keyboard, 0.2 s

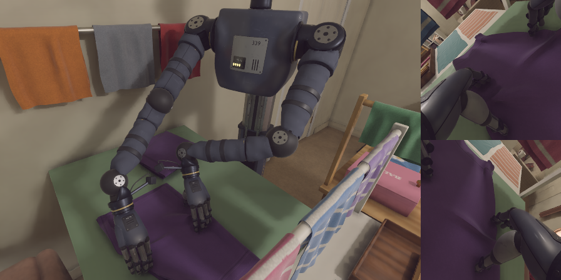R -190 624 377, -5 100 -5, 63 0 -78, 94, tips 15 -7 125, 21 101 126, 4 104 126, -12 100 122, -28 100 105. L -48 624 508, -6 100 -4, -44 1 90, 96, tips 15 10 124, 21 -103 125, 4 -106 125, -13 -104 122, -28 -101 104. Base. Camera 1441, 1 53 85, 100 -3 0

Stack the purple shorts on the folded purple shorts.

R> x29 thumb 1 5 0 index -1 -4 0 middle 0 -2 0 ring 0 -1 0 little 1 -2 0 L> x13 thumb 1 -1 0 middle 0 1 0
